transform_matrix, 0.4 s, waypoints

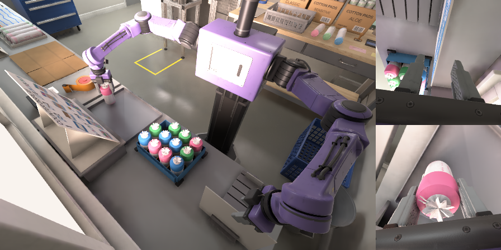R 428 -564 108, 0 0 -100, -66 75 0, 60. L 610 328 271, -2 -32 -95, 100 -6 0, 45. Base. Camera 829 268 808, -53 -35 -77, -59 81 5
right matrix: -0.747 -0.665 0.000 0.428 -0.665 0.747 0.001 -0.564 -0.001 0.001 -1.000 0.108; gripper: 0.060
left matrix: 0.056 0.998 -0.022 0.610 0.944 -0.061 -0.325 0.328 -0.326 -0.003 -0.945 0.271; gripper: 0.045
base: 0.000 0.000 0.000

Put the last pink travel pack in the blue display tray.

right matrix: -0.747 -0.665 -0.002 0.423 -0.665 0.747 0.001 -0.502 0.001 0.002 -1.000 0.162; gripper: 0.055
left matrix: 0.057 0.998 -0.022 0.610 0.944 -0.061 -0.325 0.328 -0.326 -0.002 -0.945 0.271
